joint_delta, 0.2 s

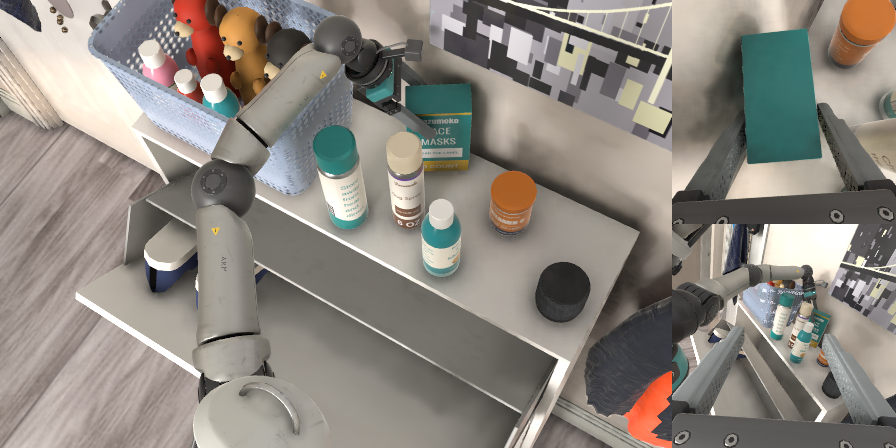R joints 62 35 -5 109 -49 84 -27, 295 -71 1632, -18 98 -11, 96 20 17, 80. L joints -8 100 15 55 -62 79 -47, 383 597 1415, 53 -14 -84, -25 -97 0, 67. Torso joints 554. Camera 203 -140 2555, -1 45 -89, 97 -21 -11

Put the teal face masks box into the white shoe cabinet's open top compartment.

L500500500500500500500497
